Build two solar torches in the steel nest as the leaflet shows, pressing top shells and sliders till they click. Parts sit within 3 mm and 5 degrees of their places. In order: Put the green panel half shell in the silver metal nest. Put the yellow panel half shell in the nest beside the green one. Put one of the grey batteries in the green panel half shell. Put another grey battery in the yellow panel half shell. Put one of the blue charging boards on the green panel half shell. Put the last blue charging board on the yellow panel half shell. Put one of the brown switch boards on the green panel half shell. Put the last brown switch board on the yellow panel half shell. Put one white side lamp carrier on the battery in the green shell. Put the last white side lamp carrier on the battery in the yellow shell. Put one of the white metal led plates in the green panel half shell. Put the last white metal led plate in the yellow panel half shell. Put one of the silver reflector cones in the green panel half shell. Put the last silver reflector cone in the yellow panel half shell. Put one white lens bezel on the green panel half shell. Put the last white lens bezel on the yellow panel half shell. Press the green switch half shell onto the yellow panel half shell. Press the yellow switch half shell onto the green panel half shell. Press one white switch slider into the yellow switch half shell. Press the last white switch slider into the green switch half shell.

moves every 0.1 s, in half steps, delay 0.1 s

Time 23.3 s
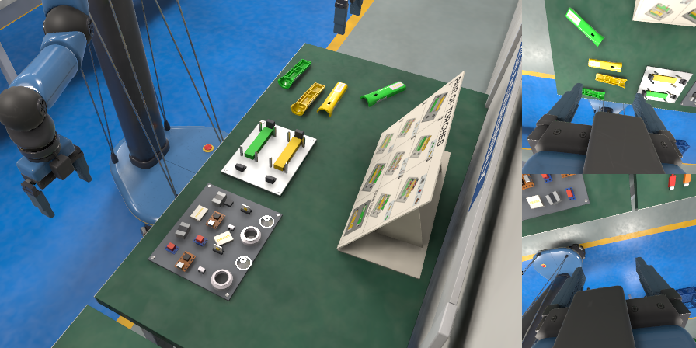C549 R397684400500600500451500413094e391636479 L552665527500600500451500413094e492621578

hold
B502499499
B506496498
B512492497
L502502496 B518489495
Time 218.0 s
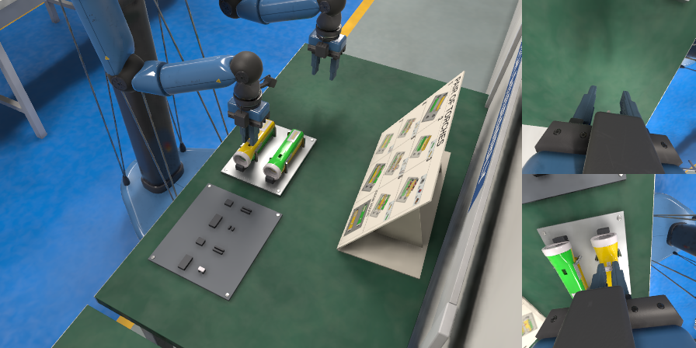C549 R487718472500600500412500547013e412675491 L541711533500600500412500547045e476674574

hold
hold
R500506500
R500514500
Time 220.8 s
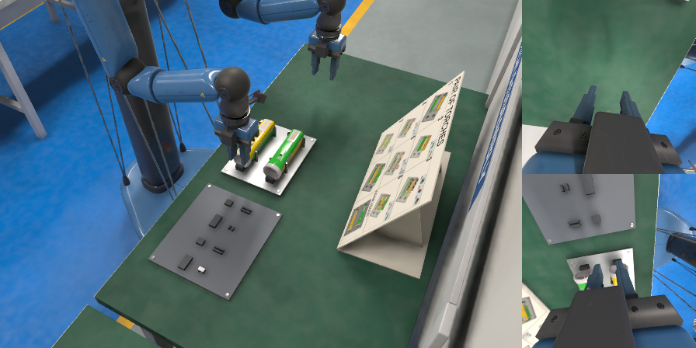C549 R479713445500600501412500547026e414675486 L541711533500600500412500547045e476674574

R471506399
R470506398
R471508399
R471508399
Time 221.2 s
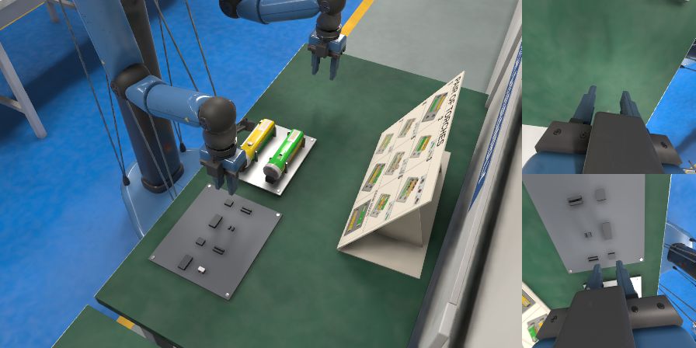C549 R473715423500600501412500547026e418673478 L541711533500600500412500547045e476674574

R471506401
R471506401
R471506399
R471506399
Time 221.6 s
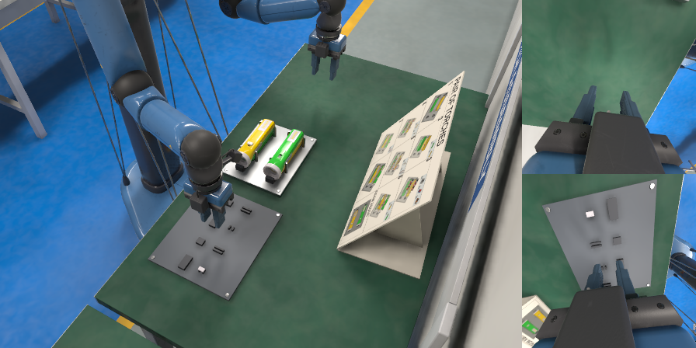C549 R467716403500600501412500547026e420670469 L541711533500600500412500547045e476674574

R471512404498498499500
R475520414
R483530445
R492536476
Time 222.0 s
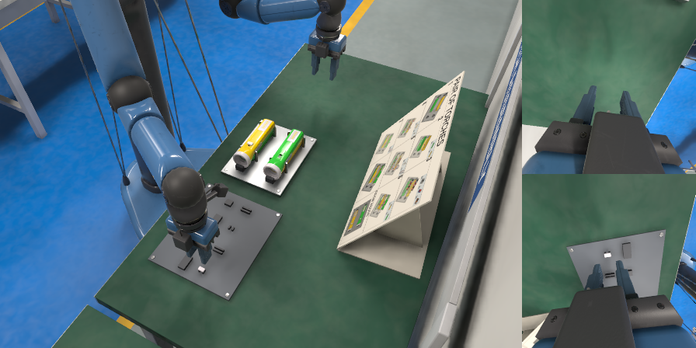C549 R461720383500600500411500546026e423664455 L541711533500600500412500547045e476674574

R498526495
hold
R502500501
hold
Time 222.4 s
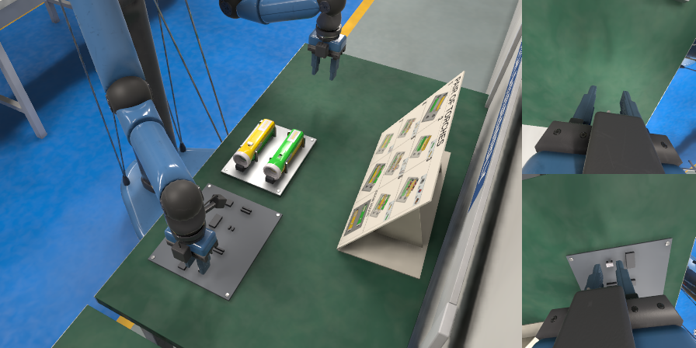C549 R460724382500600500411500546026e423663453 L541711533500600500412500547045e476674574

R502502501
R504516506500504500500
R505530513500506500500
R504530511
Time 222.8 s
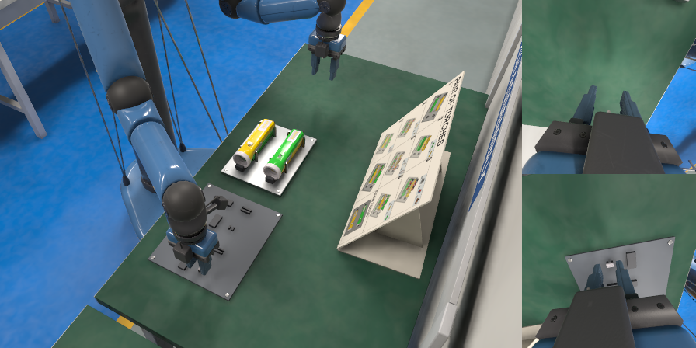C549 R461727383500600500412500548026e423663453 L541711533500600500412500547045e476674574

R501524503
R500514500
hold
hold
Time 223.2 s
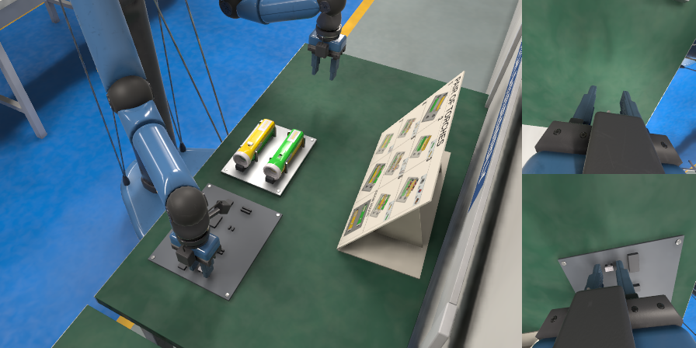C549 R461731384500600500413500549026e423664454 L541711533500600500412500547045e476674574

hold
R500500500500500500481
hold
R500498500
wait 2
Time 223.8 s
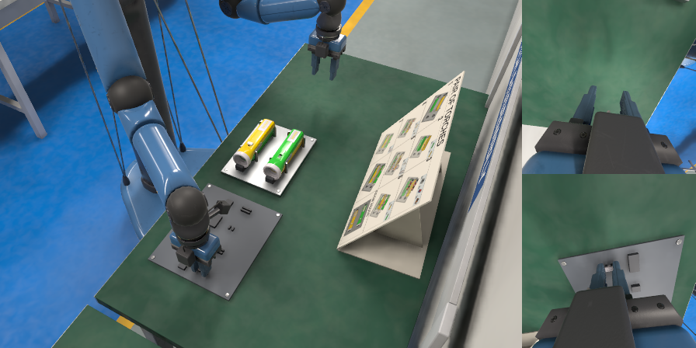C549 R461731384500600500413500549014e423664454 L541711533500600500412500547045e476674574

hold
R500490500
R500470500
R500452500
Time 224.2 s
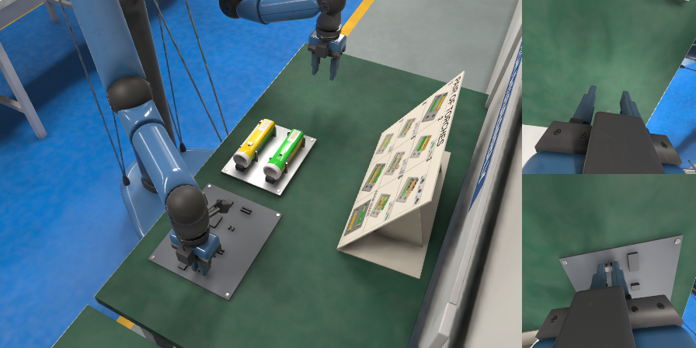C549 R461729383500600500413500549013e423664454 L541711533500600500412500547045e476674574

R499442502
R503440508
R511440519
R523452540
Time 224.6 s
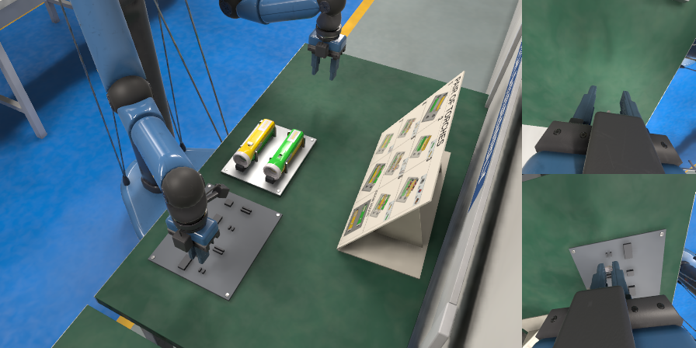C549 R462717385500600499413501549013e423664455 L541711533500600500412500547045e476674574

R537474565
R547492581
R551502587
R551504587
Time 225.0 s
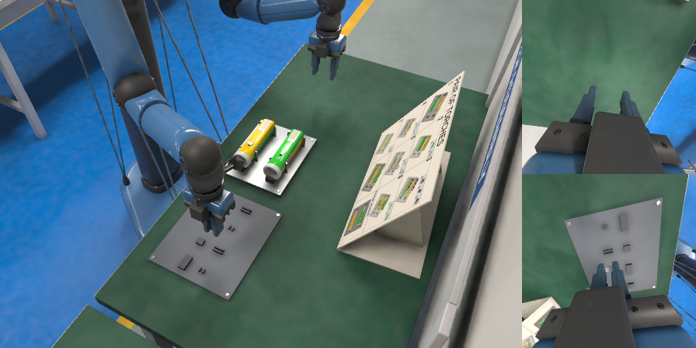C549 R472712402500600499413500549013e424668464 L541711533500600500412500547045e476674574

R551504587
R551504587
R551504587500498500500
R552502585
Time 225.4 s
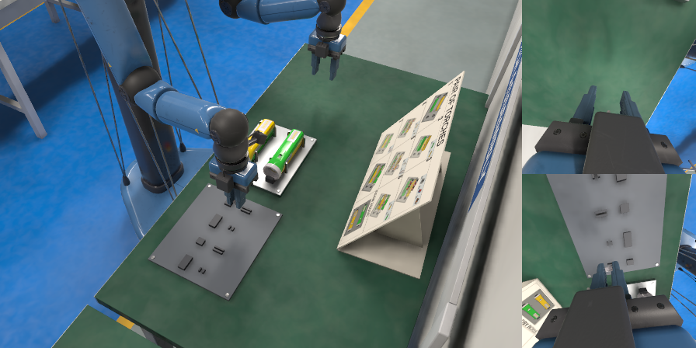C549 R484713421500600499412500548013e425670473 L541711533500600500412500547045e476674574

R552504585
R551504587
R551502587
R550502585
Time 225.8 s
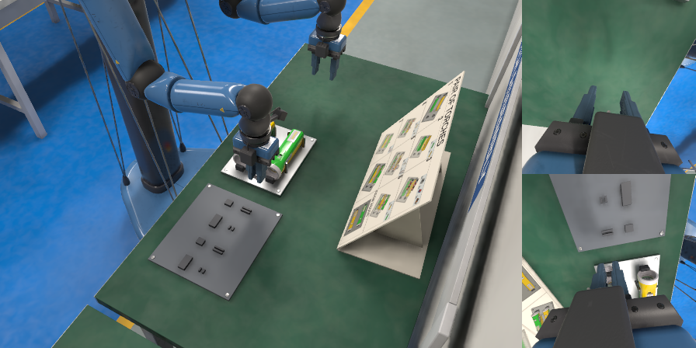C549 R495713441500600499412500548013e427671479 L541711533500600500412500547045e476674574

R547504581503498499500
R541502571
R532502553
R521500535
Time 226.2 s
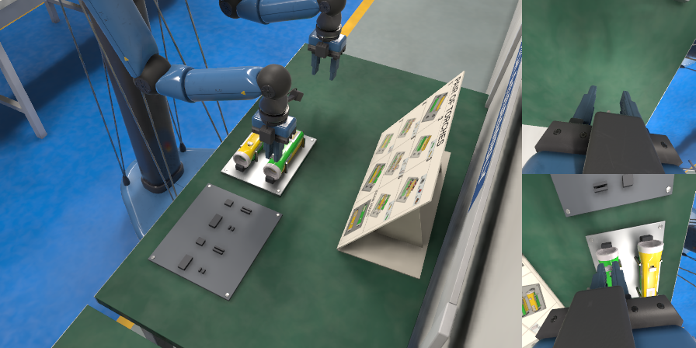C549 R504714455500600500412500547013e430670482 L541711533500600500412500547045e476674574

hold
hold
R498500499
hold
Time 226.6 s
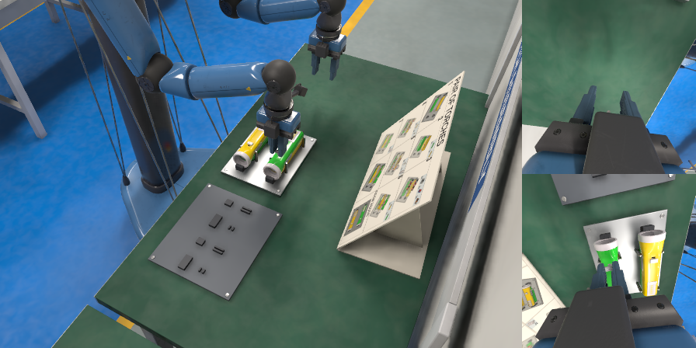C549 R506714458500600500412500547013e431670483 L541711533500600500412500547045e476674574

R503502504
R505508512
R506510514
R505512512
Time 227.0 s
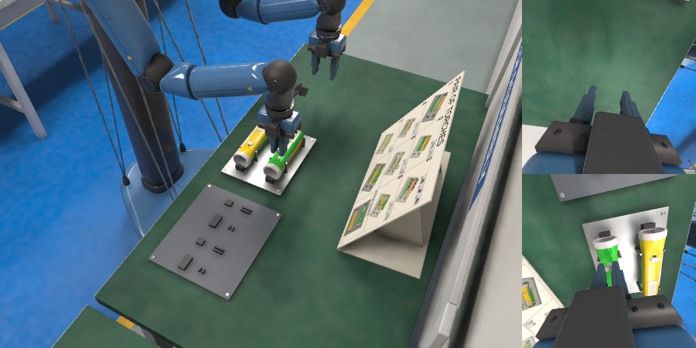C549 R506715459500600500412500547013e432670484 L541711533500600500412500547045e476674574

R503510508
R502510505
R501512503
R500512500
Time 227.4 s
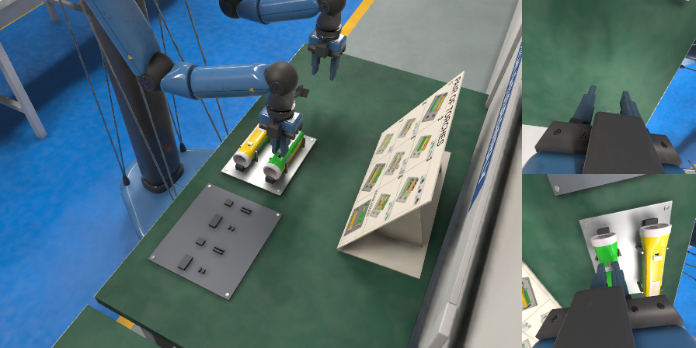C549 R507718461500600500412500547013e432670484 L541711533500600500412500547045e476674574

R500508500
hold
R498500499
hold
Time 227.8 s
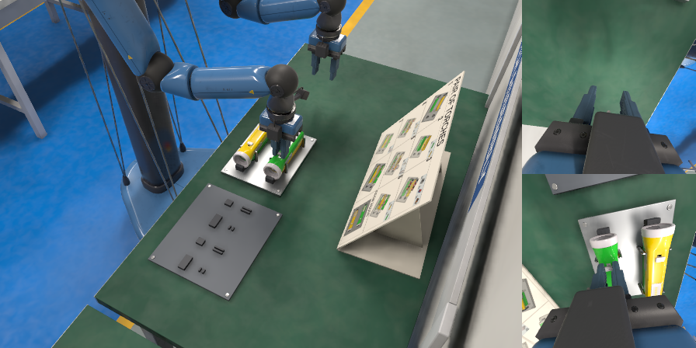C549 R507719461500600500412500547013e431670484 L541711533500600500412500547045e476674574

hold
hold
hold
R500506500
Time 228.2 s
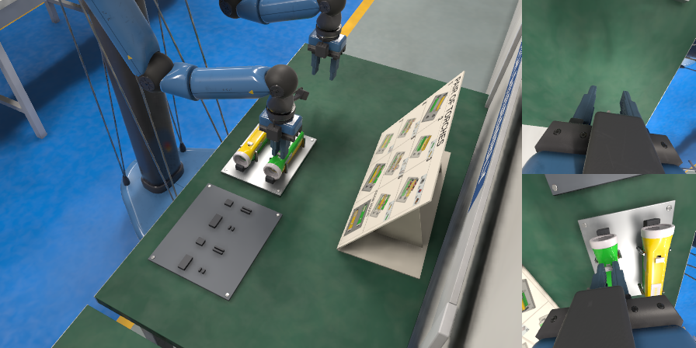C549 R507719461500600500412500547013e431670484 L541711533500600500412500547045e476674574

R500512500
R500516500
R500522500
R500522500
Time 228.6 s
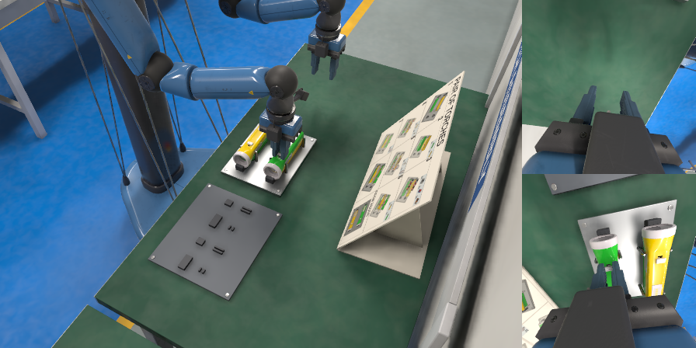C549 R507720461500600500412500547013e431670484 L541711533500600500412500547045e476674574

hold
R498512499
R498504499
R498502499
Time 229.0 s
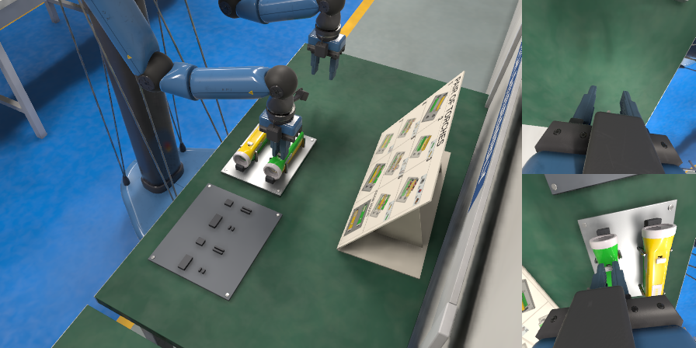C549 R507720461500600500412500547013e431670484 L541711533500600500412500547045e476674574

hold
hold
R500502500
hold
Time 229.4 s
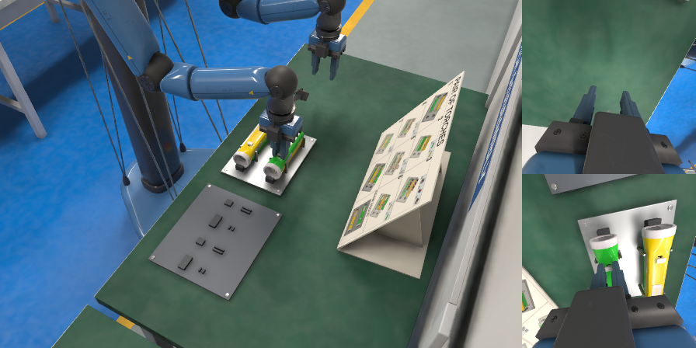C549 R507720461500600500412500547013e431670484 L541711533500600500412500547045e476674574

hold
R500502500500500500540
R500502500500500500540
R500502500500500500540
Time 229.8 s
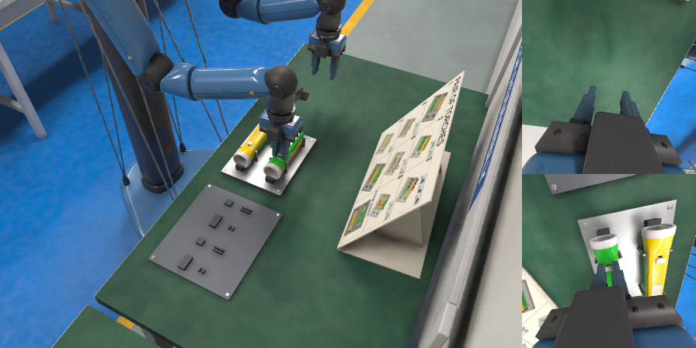C549 R507720461500600500412500547013e431670484 L541711533500600500412500547045e476674574

R500502500500500500540
R500500500500500500539
hold
hold
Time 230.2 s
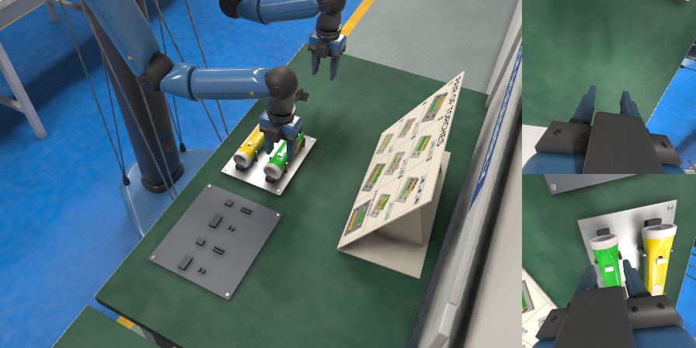C549 R507720461500600500412500547056e431670484 L541711533500600500412500547045e476674574

hold
R497486496
R493460492
R479454474
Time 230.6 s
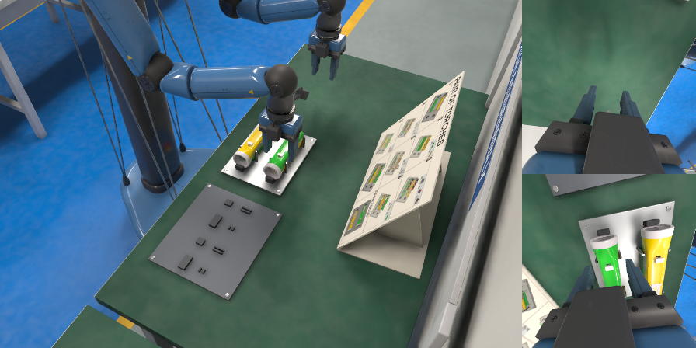C549 R507718460500600500412500547060e431670484 L541711533500600500412500547045e476674574

R458468448
R444482428
R437492420
R434498416
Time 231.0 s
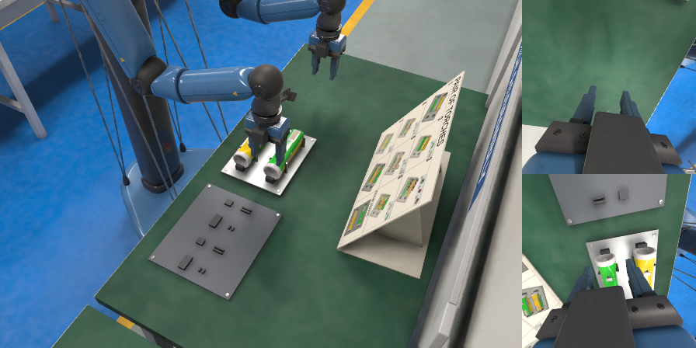C549 R497711448500600500412500547060e428671482 L541711533500600500412500547045e476674574

R436500417
R435500419
R435500419
R436500417
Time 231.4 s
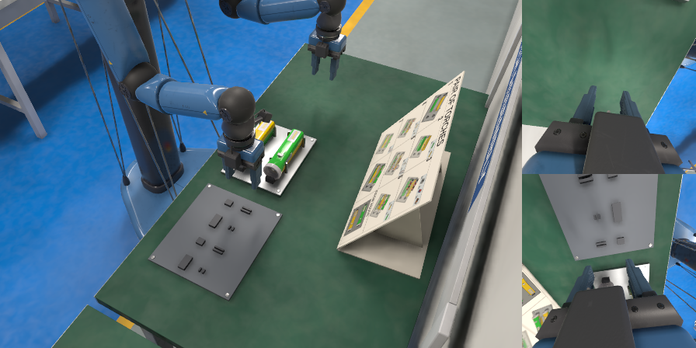C549 R482711430500600500412500547060e422672478 L541711533500600500412500547045e476674574

R437500420
R447500432
R459498447
R474498467
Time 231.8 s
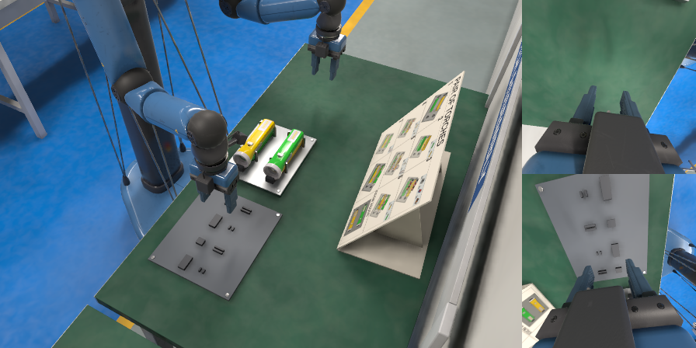C549 R469711412500600501412500547060e419671472 L541711533500600500412500547045e476674574

hold
hold
hold
R500500500
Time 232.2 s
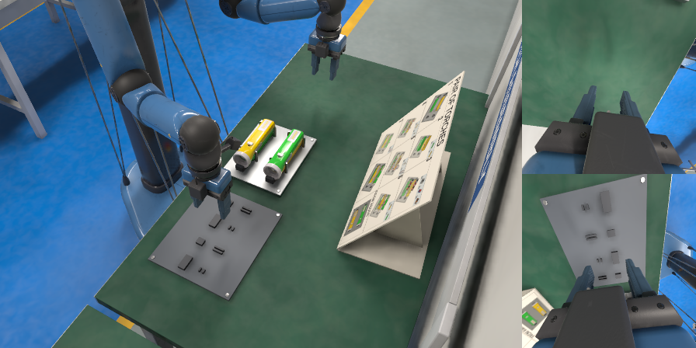C549 R467711411500600500412500547060e419671472 L541711533500600500412500547045e476674574

hold
hold
hold
hold
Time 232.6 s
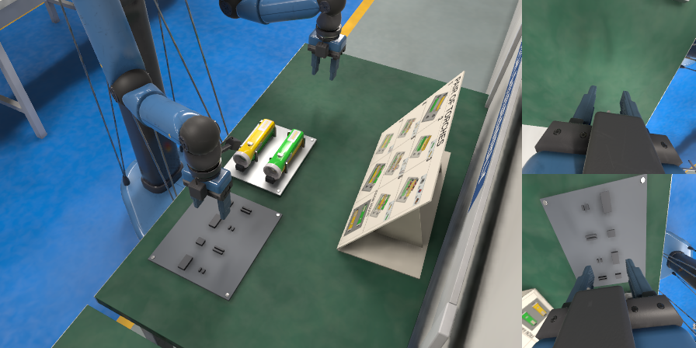C549 R467711411500600500412500547060e419671472 L541711533500600500412500547045e476674574

hold
hold
hold
hold
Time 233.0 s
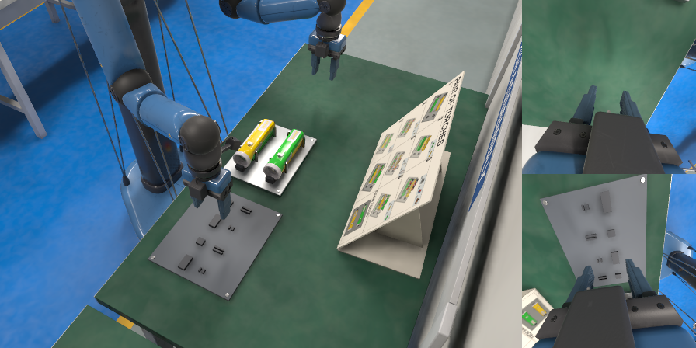C549 R467711411500600500412500547060e419671472 L541711533500600500412500547045e476674574

done
